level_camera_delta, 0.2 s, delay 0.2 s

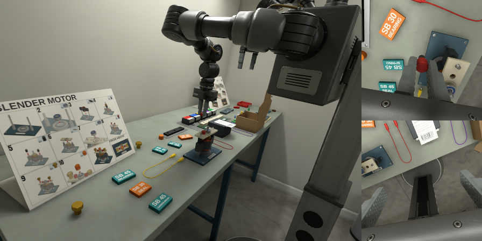R 342 31 1051, 0 100 0, 73 0 69, 110. L 139 271 946, 0 100 1, 81 1 -59, 17. Base. Camera 447, 4 32 95, 99 -11 0

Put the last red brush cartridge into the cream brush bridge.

R501501500 L537505425499500499483 B500500500
